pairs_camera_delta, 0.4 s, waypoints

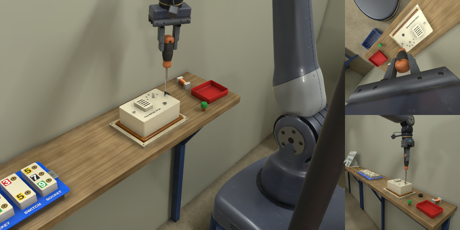R -13 -205 1110, -6 80 60, -93 17 -33, 31. Base. Camera 720, 4 -82 -57

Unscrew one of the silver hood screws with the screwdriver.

position x=+2 y=+2 z=+3 rotation rx=+2.9 ry=-45.4 rz=-32.1 grip=-9 | base forward=+0 left=+0 turn_left=+0.0
